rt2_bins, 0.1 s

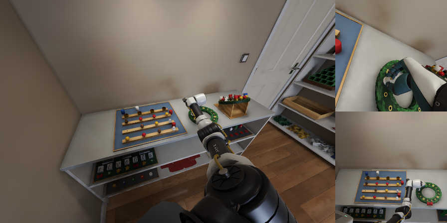R 475 -720 876, 0 0 -100, 64 -77 0, 11, tips 14 32 124, 24 58 125, 6 58 125, -10 43 56, -22 42 51. Base. Camera 71 -64 1473, 58 -52 -63, -66 -75 2

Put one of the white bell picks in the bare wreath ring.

0 128 128 126 128 128 128 255 128 128 128 128 128 128 128 128 128 128 128 128 128 128 128 128 128 128
